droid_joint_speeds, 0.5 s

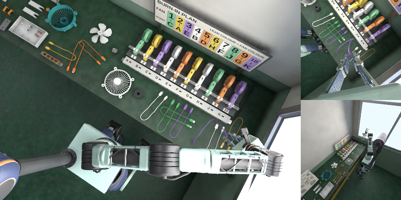R joints 57 43 -5 64 21 81 -135, 396 -459 275, 19 25 -95, 93 -36 9, 15. Torso joints 373. Base. Camera 200 -174 1232, 16 12 -98, 52 -85 -1

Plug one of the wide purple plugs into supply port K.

[-0.11, 0.20, -0.04, 0.22, 0.42, -0.60, 0.89, 1.00, 0.000, 0.000, 0.000, 0.000]
